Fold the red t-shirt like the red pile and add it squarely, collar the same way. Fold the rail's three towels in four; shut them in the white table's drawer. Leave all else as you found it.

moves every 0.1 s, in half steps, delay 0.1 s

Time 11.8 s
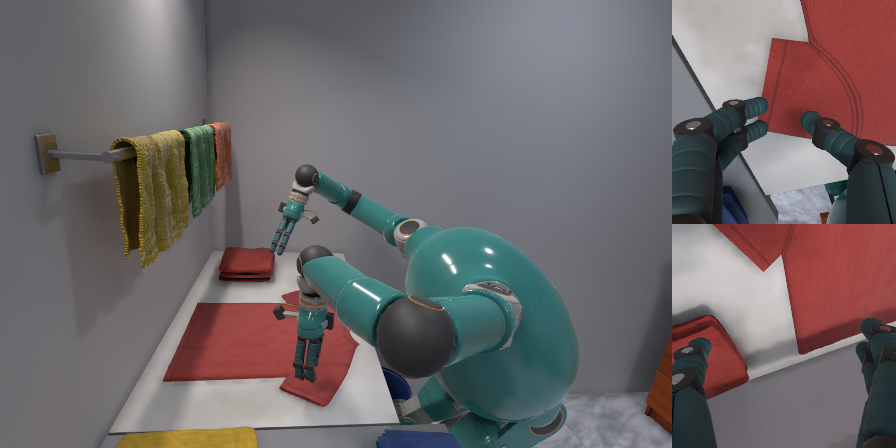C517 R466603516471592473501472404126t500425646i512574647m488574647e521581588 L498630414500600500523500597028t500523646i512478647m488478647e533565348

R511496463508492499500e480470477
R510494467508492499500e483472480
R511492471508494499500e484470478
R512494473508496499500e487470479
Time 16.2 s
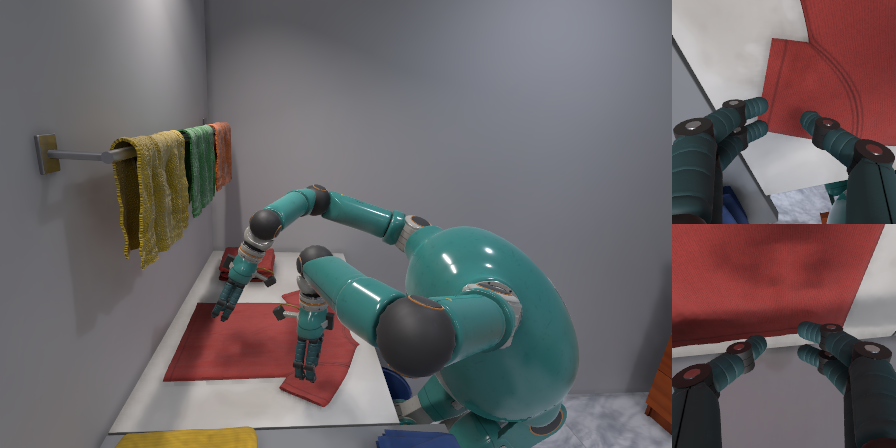C517 R441619445458590486513491401027t500476646i512520646m488520646e491567525 L498630414500600500523500597028t500523646i512478647m488478647e533565348

R467526452497498503500
R468526456
R470524459499500503500
R472524461499500503500
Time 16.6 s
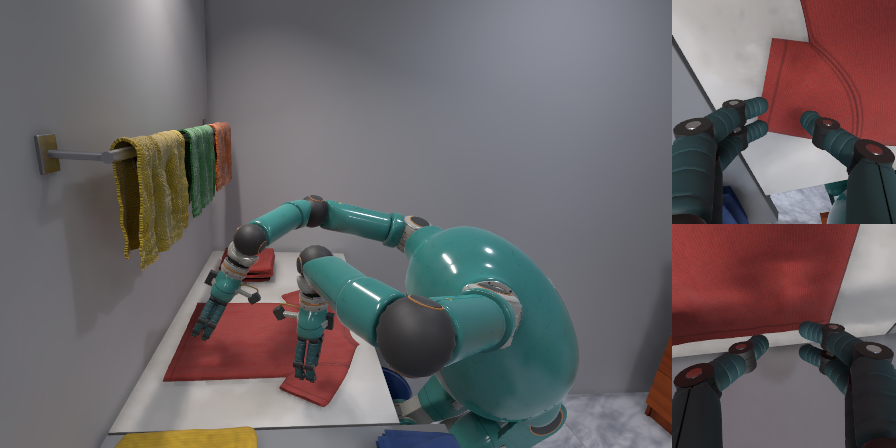C517 R434625435457589484514489402026t500478646i512521647m488521647e490573513 L498630414500600500523500597028t500523646i512478647m488478647e533565348

R474524465
R477522468499500503500
R477520470
R478518471499500503500
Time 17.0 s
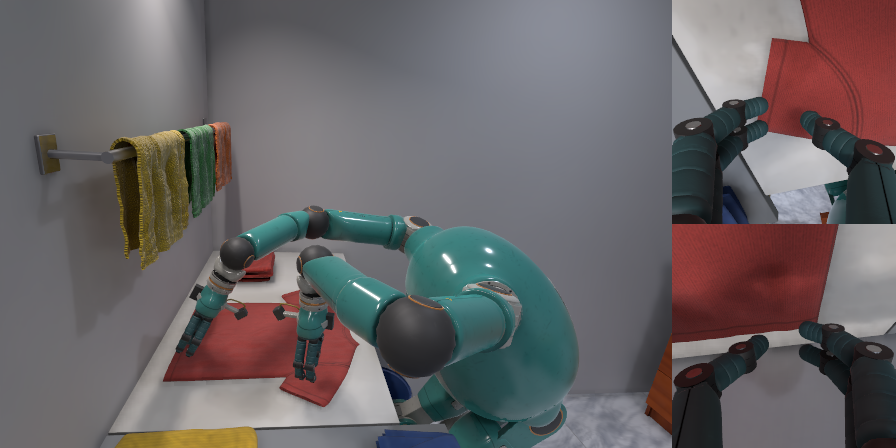C517 R428630427456588484514489402026t500478646i512521647m488521647e491578502 L498630414500600500523500597028t500523646i512478647m488478647e533565348

R480518473
R484516476498500501500
R489510485498500501500
hold
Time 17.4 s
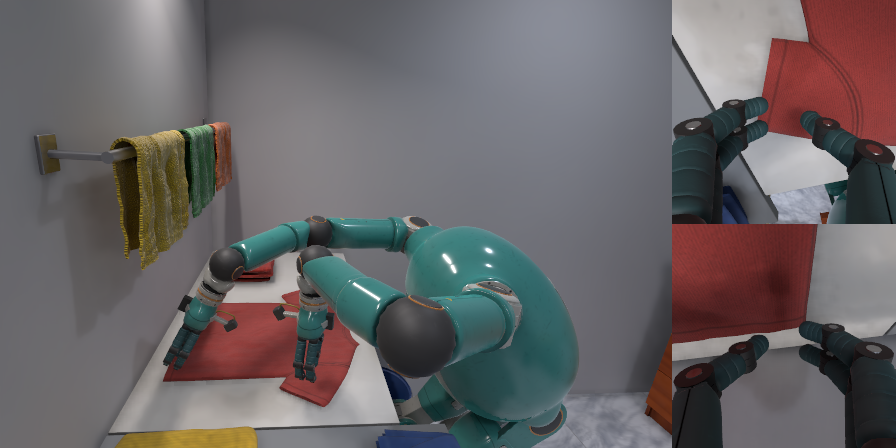C517 R424634421456588483514488402026t500478646i512521647m488521647e494582493 L498630414500600500523500597028t500523646i512478647m488478647e533565348

hold
hold
R500502500 L500506500
R500506500 L500512500
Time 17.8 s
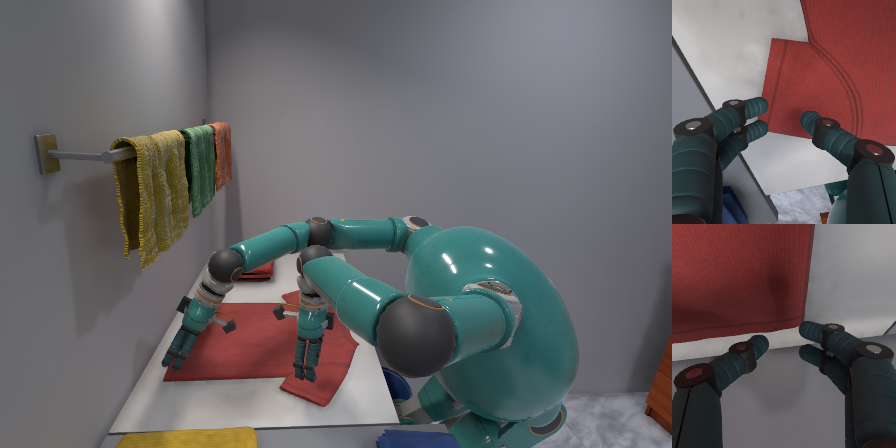C517 R424634421455588483514488402026t500478646i512521647m488521647e494583492 L498630414500600500523500597028t500523646i512478647m488478647e533565348

R499510498 L501514502
R499510498 L501516502
R502512499 L501520502
R502514499 L501522502
